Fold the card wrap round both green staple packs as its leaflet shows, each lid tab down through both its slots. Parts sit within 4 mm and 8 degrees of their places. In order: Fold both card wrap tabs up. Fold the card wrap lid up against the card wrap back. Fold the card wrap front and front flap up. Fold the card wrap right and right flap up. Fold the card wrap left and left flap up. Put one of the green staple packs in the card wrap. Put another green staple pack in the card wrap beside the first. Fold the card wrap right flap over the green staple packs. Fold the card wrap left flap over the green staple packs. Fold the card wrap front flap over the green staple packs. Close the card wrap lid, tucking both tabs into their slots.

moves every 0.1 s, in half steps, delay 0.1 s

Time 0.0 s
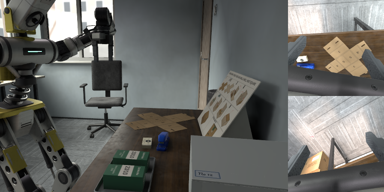C511 R366521410500600500542500591110e295483409 L449517527500600500542500591110e444473598

hold
R502500499
R506504491500502497500e501512494
R515510477504506495500e507526485
R525518462507508492500e515540477
R535526452507508490500e528554470
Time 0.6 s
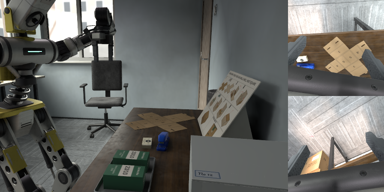C511 R368522407503600502545497589110e297488406 L449517527500600500542500591110e444473598

R546534447507510490500e537562466
R554542446505510494500e547564463
R563550447503508498500
R571554451503506500500e574558466
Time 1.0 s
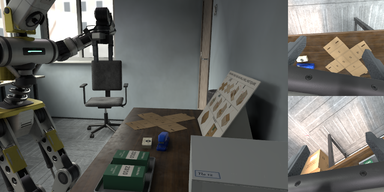C511 R377529397509599507550489586110e304499400 L449517527500600500542500591110e444473598

R574552459499506506500e582548470
R574546469494504509500e582532477
R567536476491500509500e580518484
R556526482490498507500e567514491
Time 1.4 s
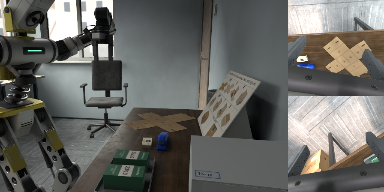C511 R393540388505600507554491584110e322509394 L450517527500600500542500591110e444473598

R544518485490500507500e551506495
R529510492494500505500e530498498
R515504497496500501500
hold
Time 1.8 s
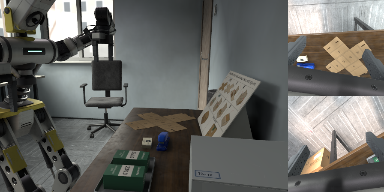C511 R402545385500600501553499585110e334510393 L450517527500600500542500591110e444473598

hold
hold
B502500503
B507500513
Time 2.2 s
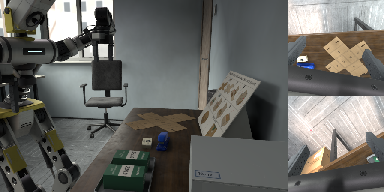C511 R403545385500600500553500585110e334510393 L449517527500600500542500591110e444473598

B515500528
R504500502 B524501542
L503502500 B531502553
L502502503 B535502562
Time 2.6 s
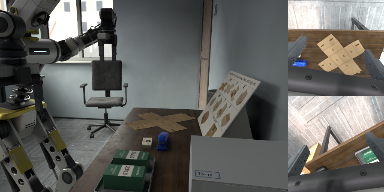C511 R424545388500600500545500589110e350510390 L456517534500600500533500594110e444473603

R503500500 B538502569
B540502572
B540503571
L500500500 B538503568
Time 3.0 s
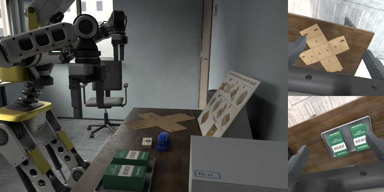C511 R467545401500600500525500597110e393510387 L467517551500600500512500599110e441474615

B534502562
R498500501500498500500 B529501553
R499500498 B523501541
R498500497500500500500 B515501528
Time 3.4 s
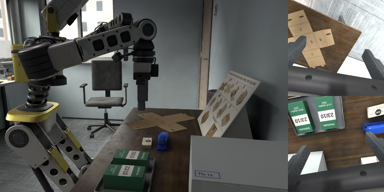C511 R500545419500600500506500600110e433510393 L474517567500600500494500600110e436474626

L499498498 B507500513
R495498496 L498498497
hold
hold
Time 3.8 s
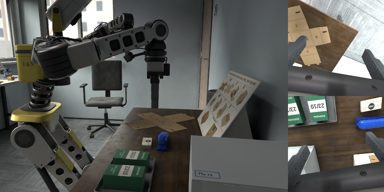C511 R506545423500600500503500600110e443510396 L475517570500600500491500600110e435474629

hold
hold
hold
B502500498
B509500487
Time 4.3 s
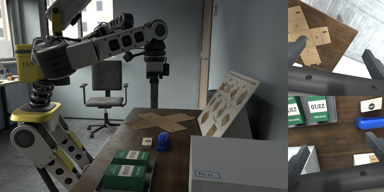C511 R506545423500600500503500600110e442510396 L475517570500600500491500600110e435474628

B522499469
R502502496 B534499453
R502504496 L505502496 B542498443
B543498441
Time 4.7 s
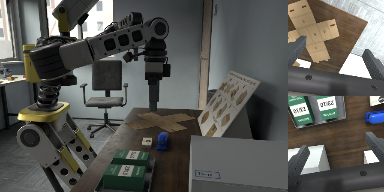C511 R506545411500600500514500599110e440510392 L491517561500600500501500600110e452474625

B538498447
B528499460
R498498501 B515499478
hold
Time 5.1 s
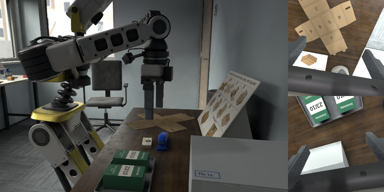C511 R505545396500600500528500596110e437510386 L512517545500600500516500599110e486473613

R500498503 L497498502
hold
hold
hold
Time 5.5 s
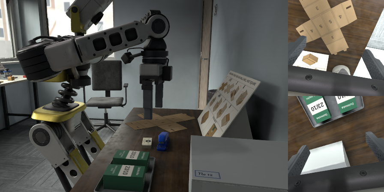C511 R505545396500600500528500596110e436510385 L511517545500600500516500599110e487473612

hold
R499506526500496497460 L514510502500520500490
R498512556500490493460 L529520506500542500500
R496518582500484490460 L543532508500562500500
R494522601503482488474 L551538510500578500500
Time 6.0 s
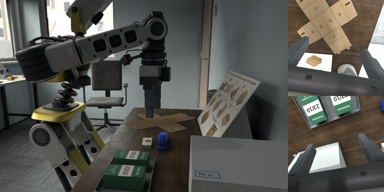C511 R505547404504600500523499597070e435511385 L516520546500600500537500593100e490477612

R493526609502480486500 L557540510500584500500e516526495
R494526614502480486500 L557540510500586500500e515524494
R494526614502480486500 L555540512499586498500e515526494
R494526611502480486500 L557542510499586498500e516526491
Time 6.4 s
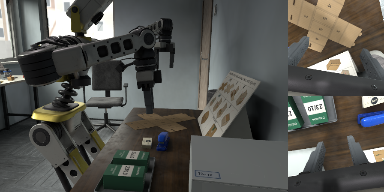C511 R503551425512599502510497599044e437514386 L527528548499600500580500560100e493482611

R494526611503480488500 L557542510502586499500
R494526611503480488500 L557540510502584499500
R495524612502480486500 L557540510499584498500
R494524611502480486500 L555540512499586498500e517518483
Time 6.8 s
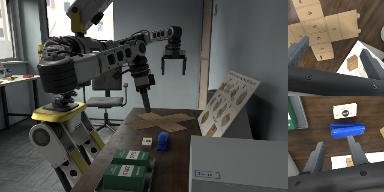C511 R502557449522597506494495600044e447519390 L539537551499600500600501499100e497488608

R494524611502480486500 L557540510499586498500
R494526611502480486500 L557542510500586497500
R495526612502478486500 L553548511500586500500
R494524614502478486500 L547554510500580500500
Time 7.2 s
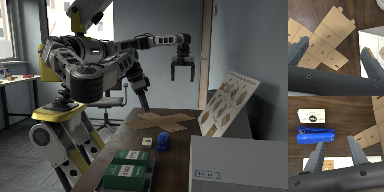C511 R500563474531595511479495598044e462527401 L552546553500600500579500439100e501493604

R492524612502480486500 L539576509500552497500e513532483
R494526611502480486500 L531598509500520497500e511540485
R494526611502480486500 L524612510e511548485
R494524608502480486500 L518612507
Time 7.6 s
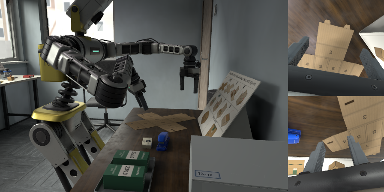C511 R498568499538591518463498593044e475535419 L560563555500600500549500413100e504501600

R495518588502484489500 L511592505
R496514562502488493500 L506566505
R498508531502494496500 L504532502
R499502508
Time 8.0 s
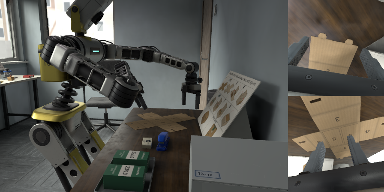C511 R497573518543587524452500588044e481539435 L563583557500600500549500413100e506511596

R500500500 L500500500
L500500500
L500504500
L500516500
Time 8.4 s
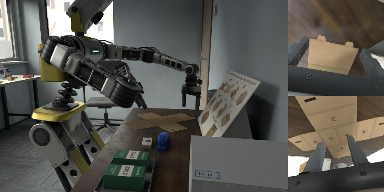C511 R497573520544587524451500587044e481539436 L563584557500600500549500413100e506511596

L500530500
L502538499
L502538499
L501528502
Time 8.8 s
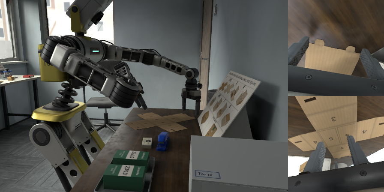C511 R497573520544587524451500587044e481539436 L564591557500600500549500413100e506514595

L500518500e502502493
L500510500
L500506500
hold
